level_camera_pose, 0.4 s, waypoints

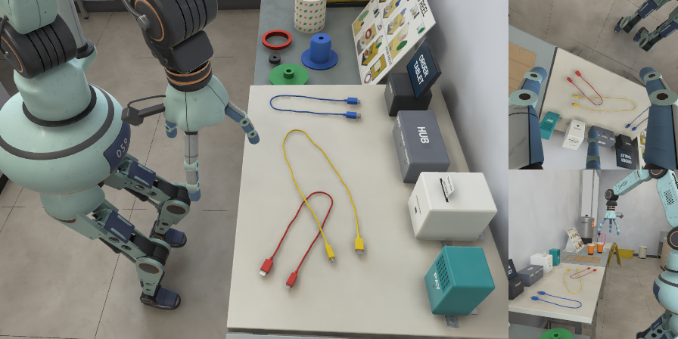R -103 488 436, 0 100 0, 15 0 99, 142, tips 0 -82 147, 71 41 147, -71 41 147. Base. Camera 812, -4 78 63, 100 5 0
R474622359500600500515500599142t500500500i500500500m500500500 B500500500

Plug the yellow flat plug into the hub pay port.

B538450530
